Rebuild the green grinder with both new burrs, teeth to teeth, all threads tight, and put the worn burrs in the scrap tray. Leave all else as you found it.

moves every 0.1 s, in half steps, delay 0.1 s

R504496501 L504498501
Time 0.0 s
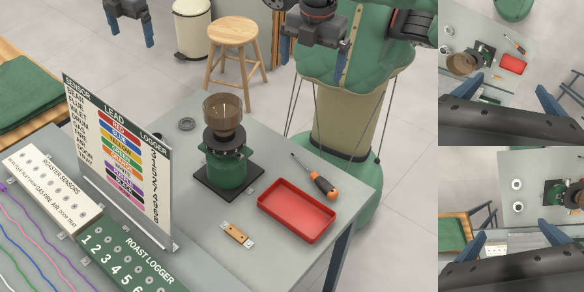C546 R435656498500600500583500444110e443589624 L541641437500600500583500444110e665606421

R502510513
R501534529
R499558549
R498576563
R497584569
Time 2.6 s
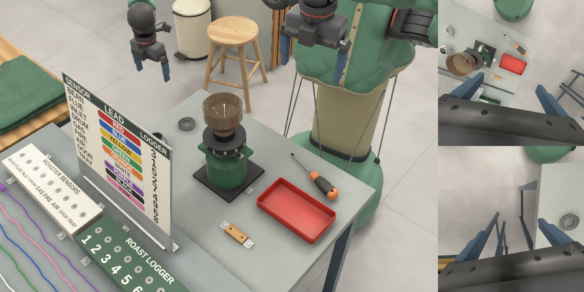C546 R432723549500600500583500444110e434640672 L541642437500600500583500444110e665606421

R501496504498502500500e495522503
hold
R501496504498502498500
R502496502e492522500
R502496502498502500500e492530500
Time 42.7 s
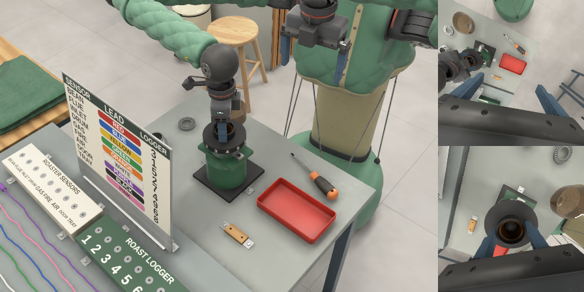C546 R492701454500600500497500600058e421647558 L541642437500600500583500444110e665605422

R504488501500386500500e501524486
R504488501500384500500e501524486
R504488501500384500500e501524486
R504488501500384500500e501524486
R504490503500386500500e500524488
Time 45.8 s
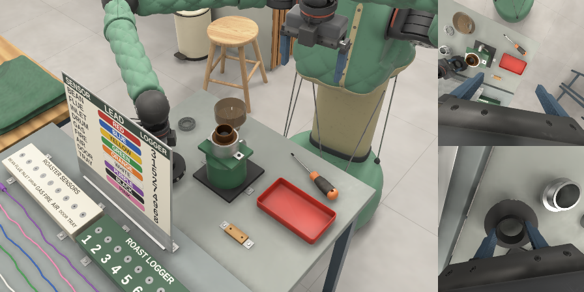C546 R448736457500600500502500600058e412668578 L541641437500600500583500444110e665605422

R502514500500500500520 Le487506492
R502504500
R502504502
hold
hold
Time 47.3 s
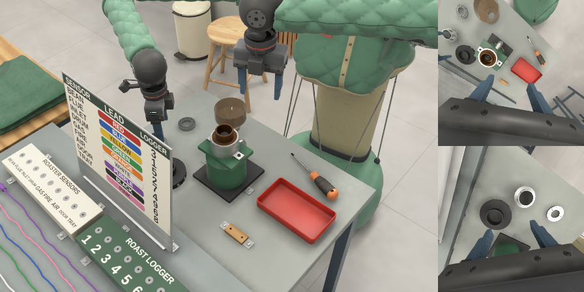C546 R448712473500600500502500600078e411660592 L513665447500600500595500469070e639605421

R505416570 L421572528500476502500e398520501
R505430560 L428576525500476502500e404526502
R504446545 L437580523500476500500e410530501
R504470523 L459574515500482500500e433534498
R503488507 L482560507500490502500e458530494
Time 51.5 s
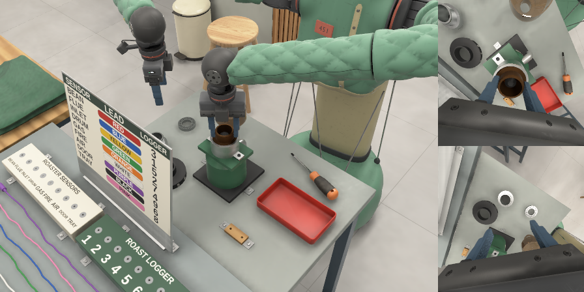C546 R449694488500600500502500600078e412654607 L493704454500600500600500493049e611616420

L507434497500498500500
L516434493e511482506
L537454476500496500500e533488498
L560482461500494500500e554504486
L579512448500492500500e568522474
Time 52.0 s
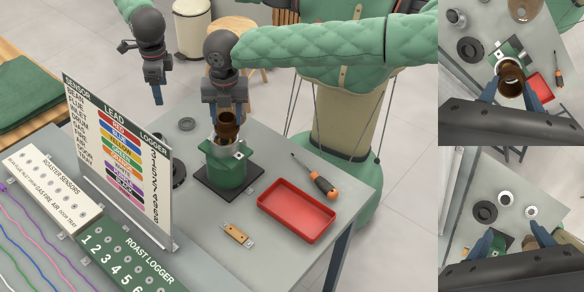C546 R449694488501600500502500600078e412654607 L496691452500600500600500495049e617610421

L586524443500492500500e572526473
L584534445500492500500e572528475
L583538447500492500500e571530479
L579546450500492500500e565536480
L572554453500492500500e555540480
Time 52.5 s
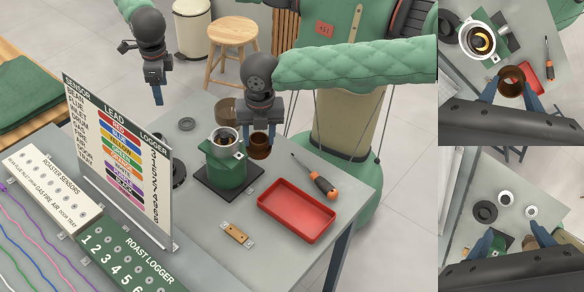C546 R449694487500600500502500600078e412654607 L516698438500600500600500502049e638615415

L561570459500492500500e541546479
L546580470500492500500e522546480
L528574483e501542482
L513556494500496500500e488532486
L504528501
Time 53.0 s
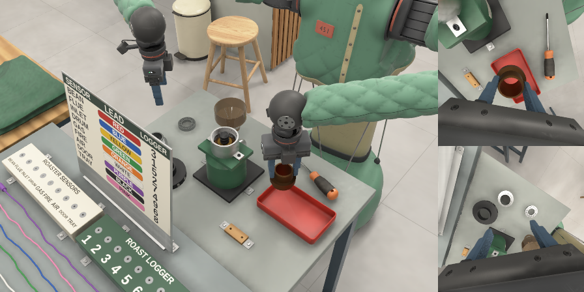C546 R449694487500600500502500600078e412654607 L530717428500600500600500508049e650624410

hold
hold
L504496501
hold
hold
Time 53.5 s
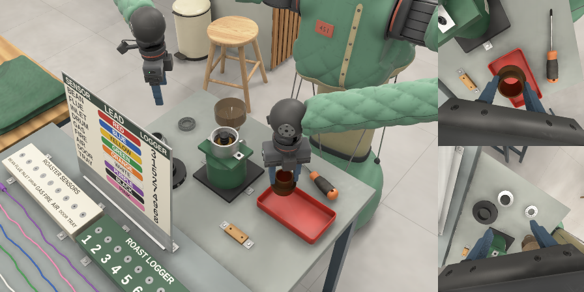C546 R449694488500600500502500600078e412654607 L530721428500600500600500509049e649626410

hold
L502496502
hold
L502498500
hold
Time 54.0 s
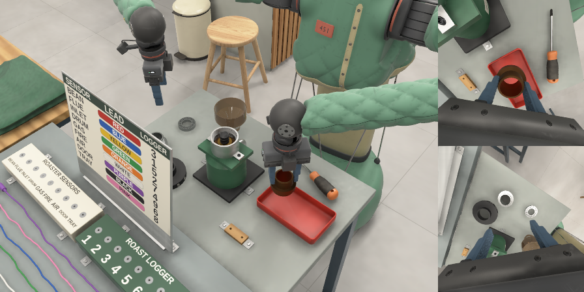C546 R449694488500600500502500600078e412654607 L530721428500600500600500509049e649626410

hold
L502516500
L502536500
L504552501
L502552500e473528491
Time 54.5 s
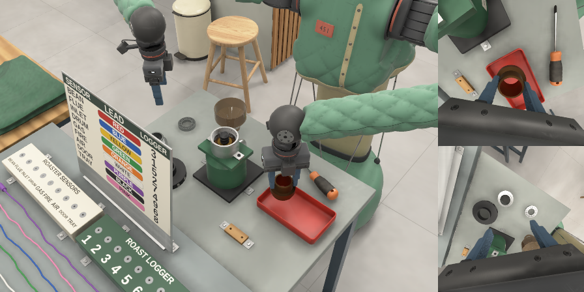C546 R449694488500600500502500600078e412654607 L530727428500600500600500509049e648628409

L502544502
L502530502
L504520501
L504514501500500500511
L502506500
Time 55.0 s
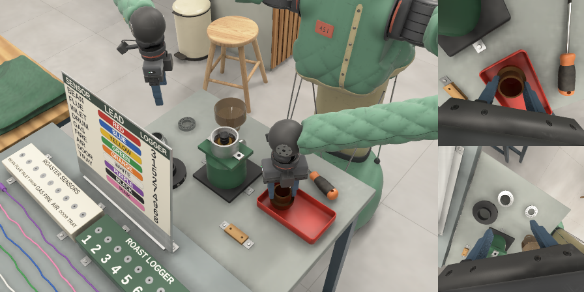C546 R449694488500600500502500600078e412654607 L530737428500600500600500509049e645633407

L502500500
hold
hold
hold
L502478500
L504458501
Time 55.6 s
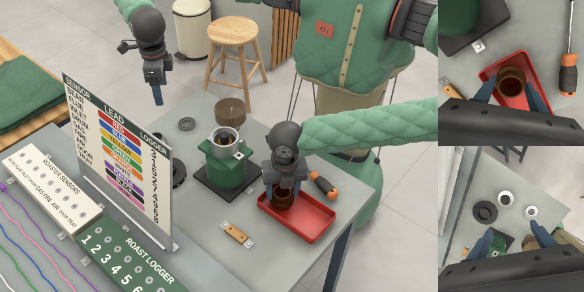C546 R449694488500600500502500600078e412654607 L530738428500600500600500509060e645634407

L511438506498494500500
L524434513500486500496e520470512
L548444525500478500500e541470512
L573460536500472500500e561478512
L588478543500470500500e569488511
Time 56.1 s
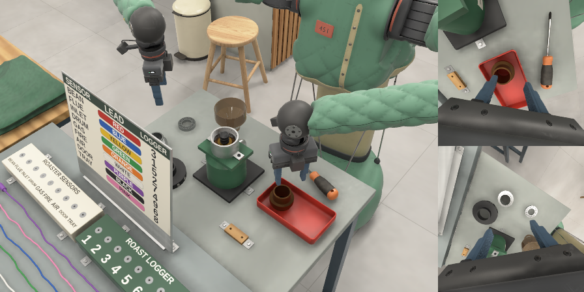C546 R449694488501600500502500600078e412654607 L537724432500600500598500521056e652626410

L591488546500468500500e571494511
L585502545500470500500e564504508
L572518538500472500500e548510505
L547534523502480500500e521516498
L522538510500488498500e496518491
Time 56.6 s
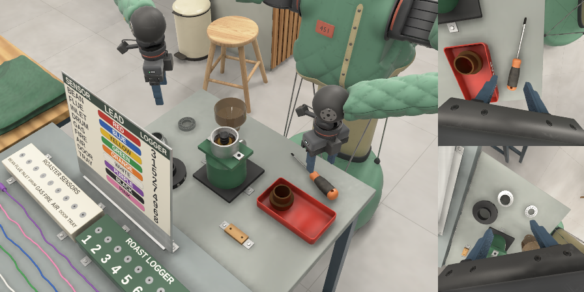C546 R449694488500600500502500600078e412655607 L557725442499600500589501546056e671624413

L507526503500496498500
L502510502
hold
hold
hold
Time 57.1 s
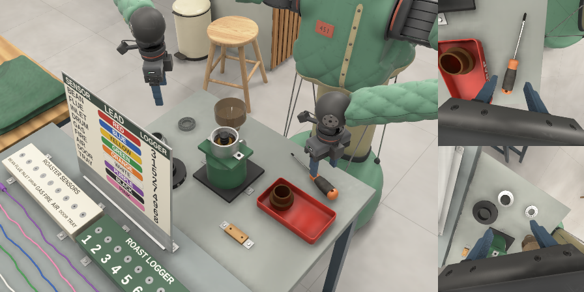C546 R449694488500600500502500600078e412654607 L559730443500600500587500549056e672626412

L504522501
L504550501
L504564501e484564475
L502560498500498500500e491570474
L504548499e489550482
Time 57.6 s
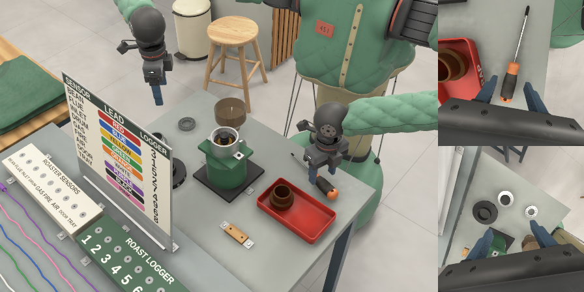C546 R449694488501600500502500600078e412654607 L559739443501600500587500549056e670632410

L504530501
L504514503
hold
hold
L502498500500500502460
L502498500500500502460
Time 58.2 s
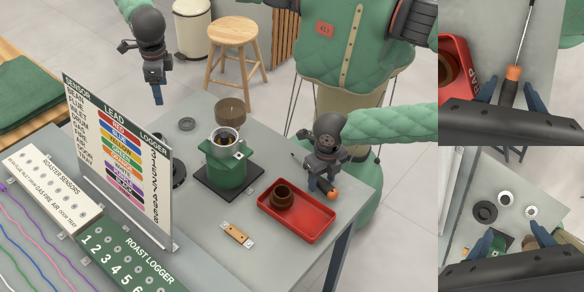C546 R449694488500600500502500600078e412654607 L559746442500600500587500549056e669639407

L502498500500500500460
L502496500500500500460
L502498502500500500468
hold
hold
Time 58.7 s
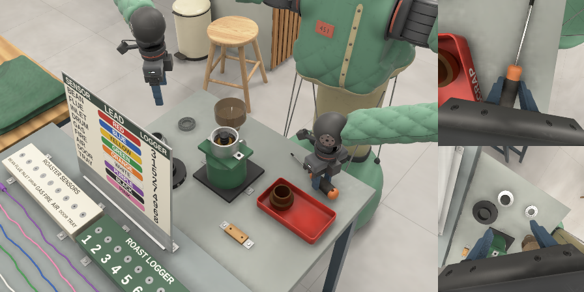C546 R449694488500600500502500600078e412655607 L559746442500600500587500549032e669639407

hold
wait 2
R529490487497522493500 L502476500500498500500
R558482472494546487478 L500456500502490502500
R585474459494564478500e503490452 L498450500506454509500e525490509
R601470452495576471500e504486448 L494454501512418514500e535496509
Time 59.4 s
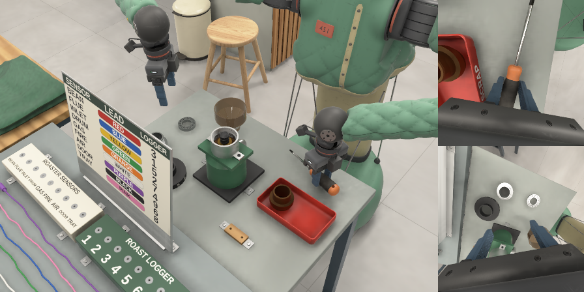C546 R456692484507600497524501597070e412654605 L559740442499600501584501555031e671638408

R606468447498582467500e505486444 L487454502517400516500e533504508
R604468446502582466500e505488444 L481454503522396514500e529502508
R604468446507580463500e507488442 L477456502524394513500e525502507
R606466447510582459500e509486441 L475456501529392510500e521500506
R606466447514580458500e509486443 L475456501533396508500e517500505
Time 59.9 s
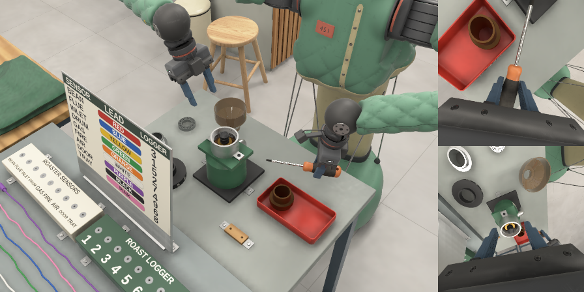C546 R483685469530594485581483557056e413649592 L554729443482598510507491599031e680636411

R603466448516576456500e511486443 L473456501535398507500e515498505
R606468447521574455500e513488439 L473456503540398505500e511498504
R603472448523572453500e513490439 L473458503542400502500e509498504
R603486450527568452500e513494439 L471456501547400501500e506494503
R594504455527560454500e513500443 L471458501551404499500e504494503
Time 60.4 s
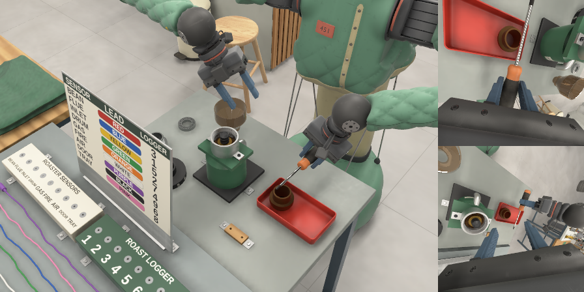C546 R509677455551582473583446491056e416644579 L547719443465592519429461559031e686634413

R572522465518542467500e510508449 L471456503555404498500e503492505
R547530478509520483500e507514461 L471456503558406495500e499490504
R522522492 L471456505560410493500e497488504
L471456503565412492500e495484505
L471456503567414490500
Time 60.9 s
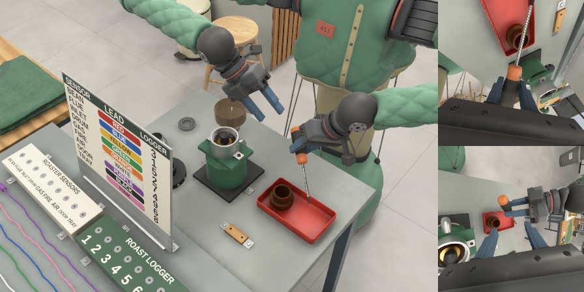C546 R523683448559575469566434465056e418643569 L539708443449581528416459464031e688630415

L473458503567420488500
L475462501559434489500
L484472501544454492500
L491484502525474497500
hold
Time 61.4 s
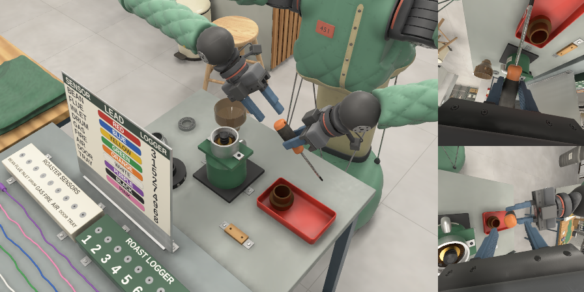C546 R523683448559575469566433465056e418644569 L533699443438571533452499412031e689625418

hold
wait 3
R499498506 L499496504
hold
L499496504
L499496504
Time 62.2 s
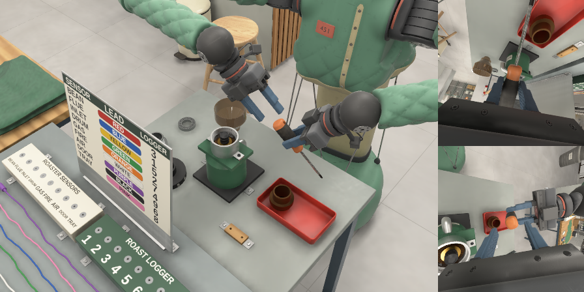C546 R523683448559575469566433465056e418644569 L533699443437571533453500412031e689625418

hold
R500498502
R509508498
R520520494
R529530489
R531534488
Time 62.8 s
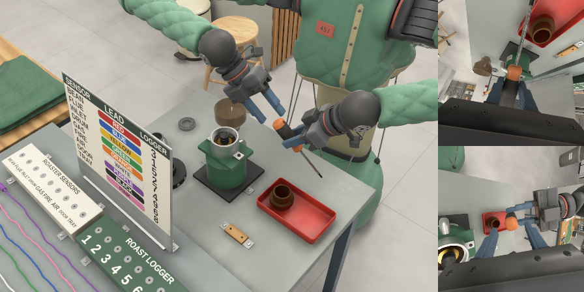C546 R524685447559575469566433465056e419644567 L533699443437571533453500412031e689625418

R529532487
R527528489e511508463
R520522494
R515516497
R508508500
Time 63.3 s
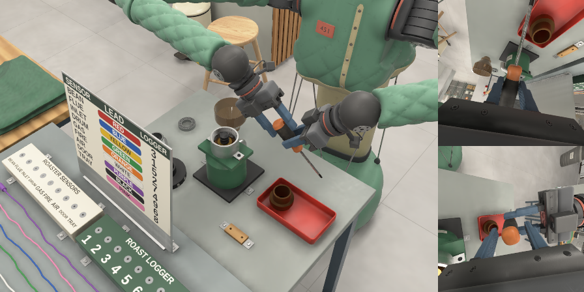C546 R531693444559575469566433465056e421645560 L533699443437571533453500412031e688624418

hold
hold
R500498502500500500460
R500498502500500500460
R500496502500500500460
R499496504
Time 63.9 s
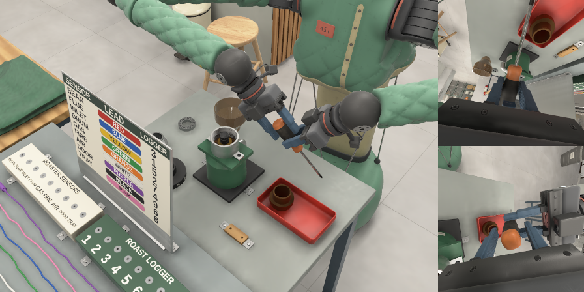C546 R532695443559575469566434465046e421646558 L533699443437571533453500412031e689624418

R499496504500500500465
hold
hold
L500498502
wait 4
L500498502500500500524
hold
hold
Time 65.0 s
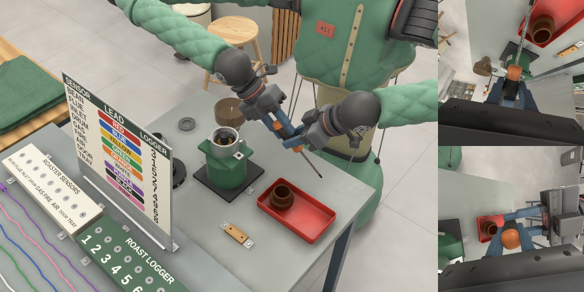C546 R532695443559575469566434465028e421646558 L533699443437570533453500412037e688625418

hold
L504492501
L515480497
L526468491
L536456484
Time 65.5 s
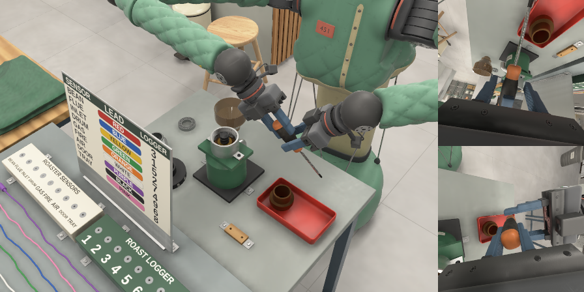C546 R532695443559575470566434465028e421646558 L534698442437570533453500412055e690625418

L537456485
L531460488
R500498502 L518476493
L507486497
hold
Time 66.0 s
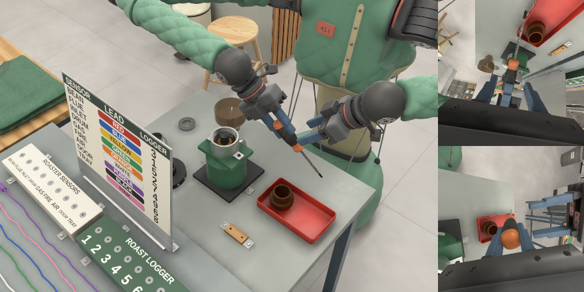C546 R532695443559575469566434465028e421646558 L542689438437570533453500412055e701627422

hold
hold
R483474505517518505500
R460450505537538511500
R444426506550556518500e538382501
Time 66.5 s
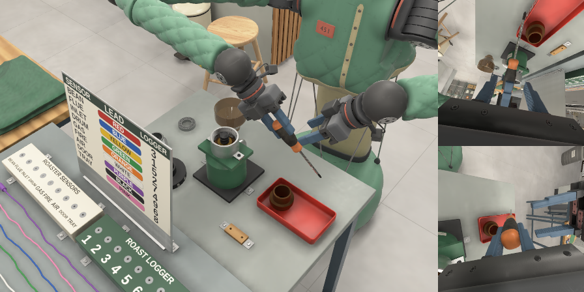C546 R531694443557577470565436459028e422643558 L542689438437570533453500412055e701627422

R435420508557568523500e553368498
R429408507556578527500e566360496
R428408507551582530500e572370493
R424408506543584533500e578376494
R429422507534578533500e577396492
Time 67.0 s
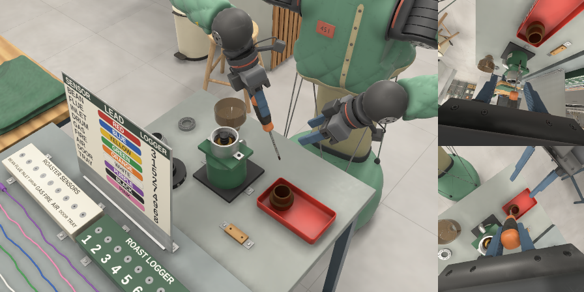C546 R514673444526596486529479407028e435609560 L542688438437570533453500412055e701627422

R440448507525566529500
R456484506516548523500
R475520505508524514500
R489534504
R497528504500502502500
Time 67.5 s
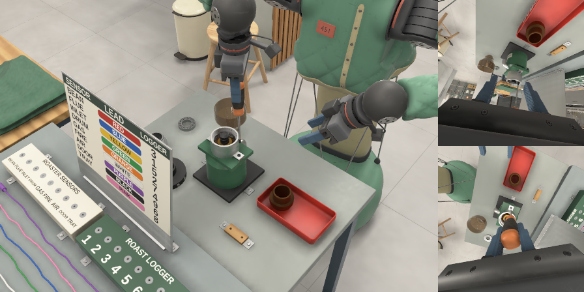C546 R502664445500600500482500402028e449592560 L542689438437570533453500412055e701627422

hold
hold
hold
R504510503500450498500e484530479
R504522501500406498500e469554470
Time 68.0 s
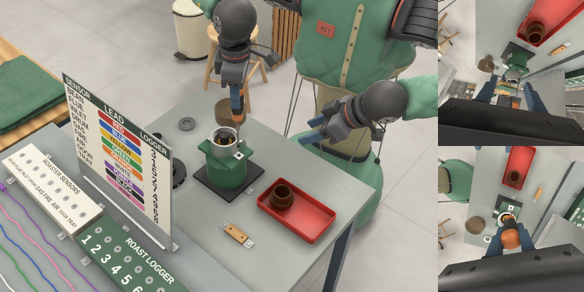C546 R501668445499600500481500402028e448592559 L542688438437570533453500412055e701627422

R500526500500410500500e469556472
R498518502500440500500e480542476
R501510504500470500500e491526482
R503508505e497516485
R501508504
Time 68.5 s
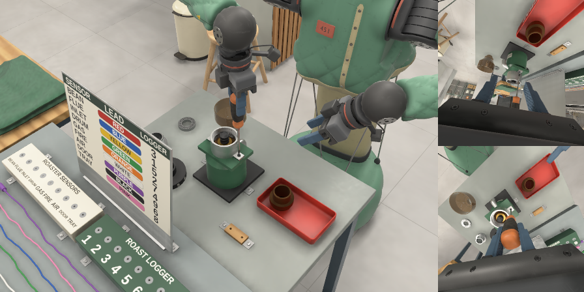C546 R502674445500600500540500408028e442602556 L542689438437570533453500412055e701627422

R499510504500492500500
R498510502500452500500
R498510502500410500500e478548477
R498510502500388498500e475554479
R500508502500382498500e475556479
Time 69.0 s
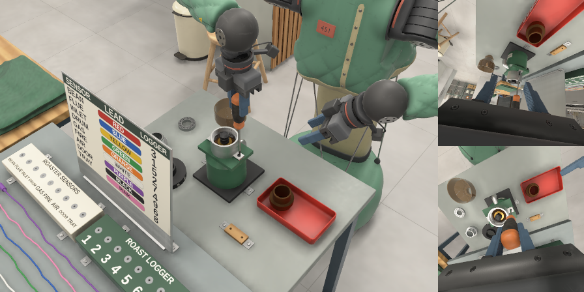C546 R502675445499600500568501426028e440606554 L542688438437570533453500412055e701627422

R502502502500380498500e476558477
R503502505500380498500
R501502504498380498500e479556480
R501502504500380498500e481552484
R501502504500380498500e485550481
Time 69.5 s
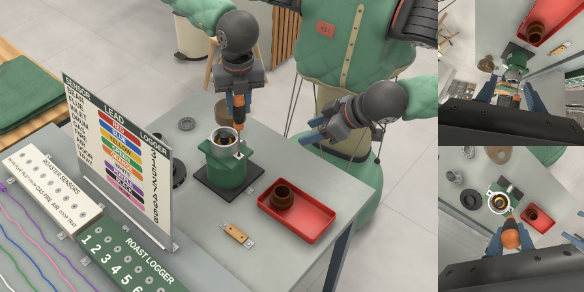C546 R502676445499600500597501523028e434618552 L542689438437570533453500412055e701627422

R502502502500378498500e486550479
R502502502500382498500
R501502504500378498500e487550481
R501502504500382498500e489546484
R501502504500380498500e491546482
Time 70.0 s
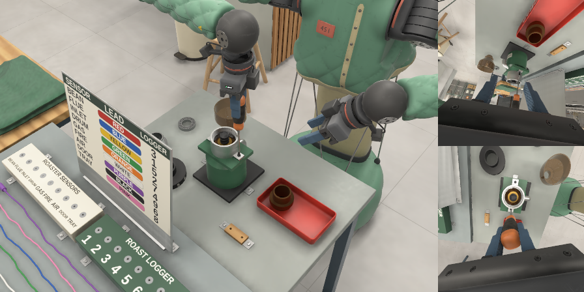C546 R502675445499600500527500596028e431628549 L542689438437570533453500412055e701627422

R501502504500382498500e491546484
R499502504501378496500e490546486
R499502504501382496500
R501502504500380498500e493546482
R501502504500384498500e495540485
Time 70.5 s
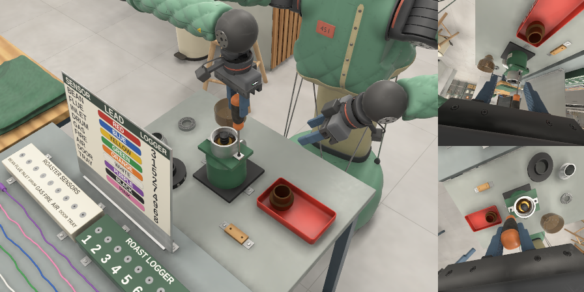C546 R502675445499600500428499569028e429637546 L542688438437570533453500412055e701627422

R501502504500390498500
R499502504500428498500
R500504502500468498500e500516492
hold
hold
